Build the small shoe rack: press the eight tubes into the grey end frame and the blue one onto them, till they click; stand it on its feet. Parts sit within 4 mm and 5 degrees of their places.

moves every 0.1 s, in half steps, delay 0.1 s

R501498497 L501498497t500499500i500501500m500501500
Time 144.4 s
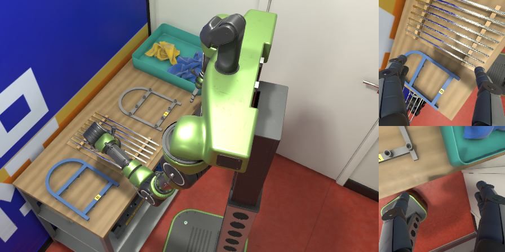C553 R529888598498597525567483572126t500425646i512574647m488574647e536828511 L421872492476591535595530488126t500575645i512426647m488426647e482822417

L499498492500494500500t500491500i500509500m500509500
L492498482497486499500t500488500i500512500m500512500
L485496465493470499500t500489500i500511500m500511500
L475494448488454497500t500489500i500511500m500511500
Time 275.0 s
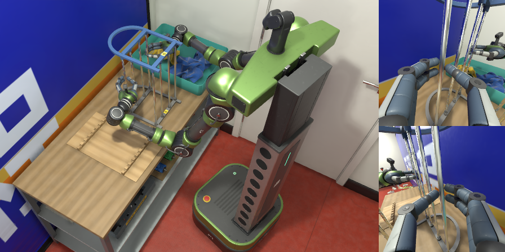C553 R459853632411500454454500589009t500486646i512513647m488513647e568852618 L433853584480500598598501520010t500514646i512487647m488487647e507877505

Rt500501500i500495500m500499500 Lt500494500i500501500m500501500
Rt500513493i500490495m500490495 L504498498t500487493i500510495m500510495
R504498498t500526485i500481490m500480489 Lt500475484i500520489m500520489
Rt500534476i500473484m500472484 Lt500467476i500529483m500529483
R506496499t500533478i500474485m500473485 L503496497t500468478i500527485m500527485
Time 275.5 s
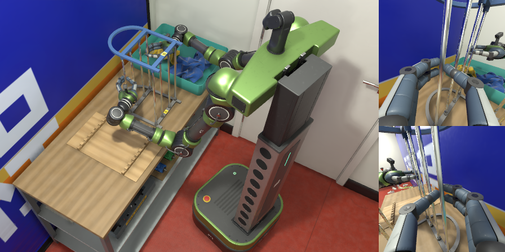C553 R459853632411500454454500589004t500489645i512510646m488510646e568852618 L433853584480500598598501520004t500511645i512489646m488489647e507877505

R513484494502500506500t500532479 L509484492504500505500t500469479m500527485
R520468491507500510500 L518468486507500510500
R532448484511500519500t500531480 L527448477512500519500i500527485
R541434478516500528500 L536434472516500528500
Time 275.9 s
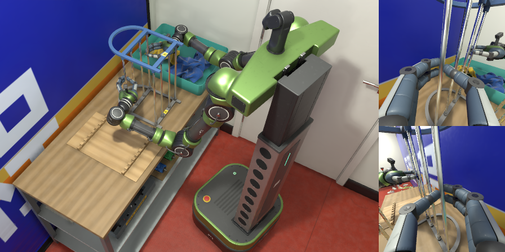C553 R460852631411499454454498589003t500490644i512510646m488510646e568854617 L434852584480499598598502520003t500510644i512490646m488490646e508877505

R545428474519502533500 L541430469519500533500
R546428471521502539500 L542432467520500537500
R545436472522500541500 L540438467522502541500
R543444473522500541500 L539446468524502540500
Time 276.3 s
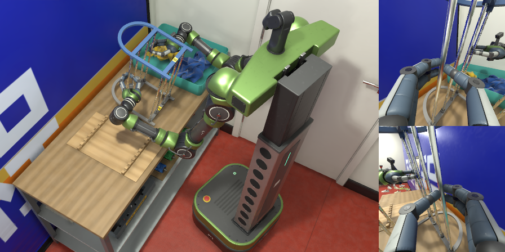C553 R466842627412489454456483588003t500490644i512509646m488510647e573859614 L439842580482487597597516520003t500510644i512491646m488489646e511878503

R541454474522500541500 L537456469524502540500t500469480i500525487
R538464477522500541500 L534464472524500540500
R536474478522500541500 L532474473524500542500
R533484479522500541500m500472484 L528484475524500542500
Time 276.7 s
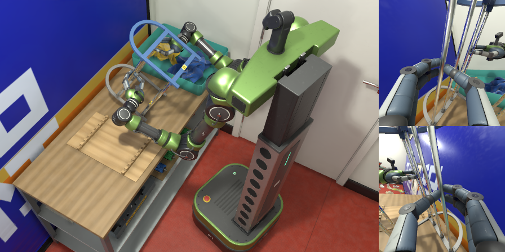C553 R471834623416476452462463585003t500490644i512509646m488510647e576863611 L445834576487472595592533523003t500510644i512491646m488490646e514879502

R529494481523500543500 L526496476524500540500
R527504482524498542500 L523504477522500541500
R523514483524498542500 L519516479522500541500
R522522484526498539500 L515524480522500541500
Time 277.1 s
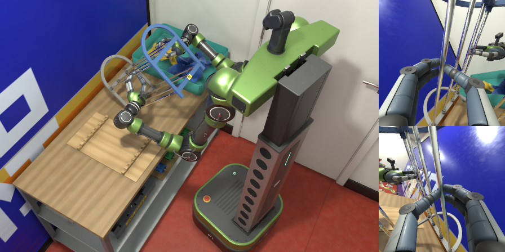C553 R475833619422464448472446579003t500490644i512510646m488510647e578865609 L449833572494458591582549528003t500510644i512490646m488490646e516880501

R519534488526498539500 L514536483524500540500
R515542489526498539500 L511544484522500541500
R511552491527498538500 L507554486523500543500
R509562492527498538500 L503562488523500543500
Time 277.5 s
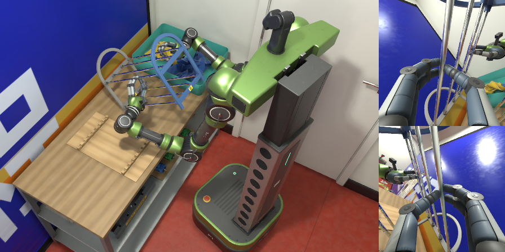C553 R478837617431456442484431571003t500490644i512510646m488510646e579866608 L451838570505447585570562535003t500510644i512490646m488490646e518880500

R507572495529496538500 L502572490523502543500
R505580496529496538500 L501580491522500541500
R503588497531498537500 L499588492522500541500
R501596497531498537500 L495596493522500541500
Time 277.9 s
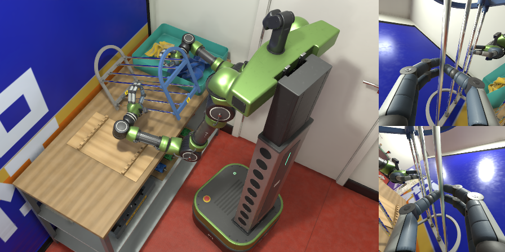C553 R478848615442452434498420560003t500490644i512510646m488509646e578865608 L452848568518440578556571542003t500510644i512490646m488490646e516880501

R497600499532498534500 L491602495522500541500
R494602502531500532500 L490604498521500539500i500527485
R494592502526500526500 L490592498518500531500
R497574503519500520500 L491576499513500525500
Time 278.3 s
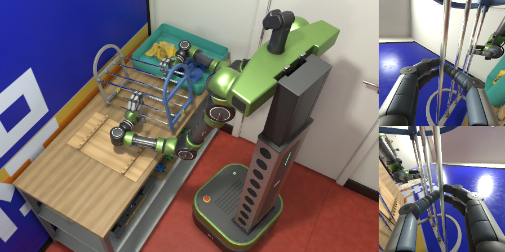C553 R478863615451454426514412546003t500489644i512510646m488509646e575862611 L451864568531436570540576551003t500510644i512490646m488490646e511878502

R499548503514500512500 L495546498
R503524501508500508500 L499524498
hold
hold
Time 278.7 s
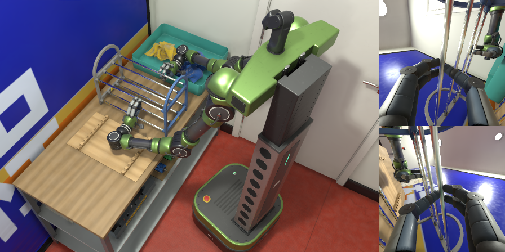C553 R476873615455456422522410539003t500489644i512509646m488509646e571858613 L449873568538435566533576556003t500510644i512490646m488490646e505876503

L501502497
hold
Rt500525486i500480490m500479490 Lt500476486i500520490m500521489
Rt500509496i500493497m500493497 Lt500491496i500507497m500508497
Rt500499500i500501500m500501500 Lt500501500i500499500m500499500
Rt500498500i500502500m500502500 Lt500502500i500498500m500498500
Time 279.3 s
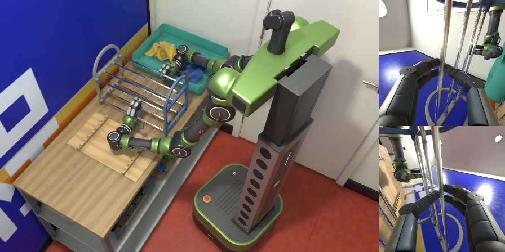C553 R477873615456456422522410538004t500489645i512510646m488510646e571858613 L449873568538436566532576556005t500511644i512489646m488489646e505875504

Rt500497500i500502500m500502500 Lt500503500i500498500m500498500
Rt500496500i500503500m500503500 Lt500504500i500497500m500497500
Rt500488500i500512499m500513499 Lt500513500i500488499m500487499
Rt500483500i500518499m500519499 Lt500517501i500483500m500483500
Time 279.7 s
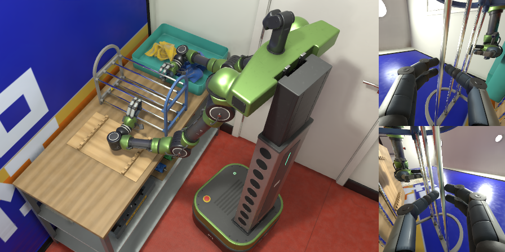C553 R477874615455456422522410538012t500485645i512514646m488514647e571858613 L449874568538436566532577556012t500515645i512486647m488486647e505876503

Ri500515500m500515500
hold
Ri500503501 Lt500504500m500497500
hold
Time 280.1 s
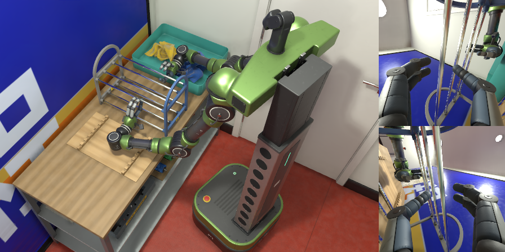C553 R477874615455456422522410538044t500469645i512530646m488530646e571858613 L449874568538436566532577556044t500531645i512470647m488470647e505876503

Lt500501500
Rt500499501
R503498503 L502498499
R509502511 L496502491
R516506522 L491508478500498500500
R525508537504504498500 L481510460500492500500
R535506550507508495500 L477506447500484500500
